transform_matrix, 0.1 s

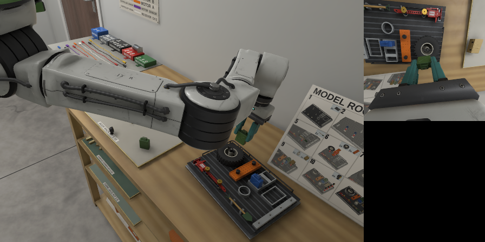R 844 -211 135, -13 10 -99, -8 99 11, 34. Base. Camera 269 -532 649, 55 58 -60, 74 -67 3
matrix: -0.988 -0.076 -0.133 0.844 -0.089 0.991 0.096 -0.211 0.125 0.107 -0.986 0.135; gripper: 0.034
base: 0.000 0.000 0.000

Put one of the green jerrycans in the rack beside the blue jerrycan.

matrix: -0.986 0.057 -0.155 0.831 0.041 0.993 0.108 -0.278 0.160 0.100 -0.982 0.133; gripper: 0.028
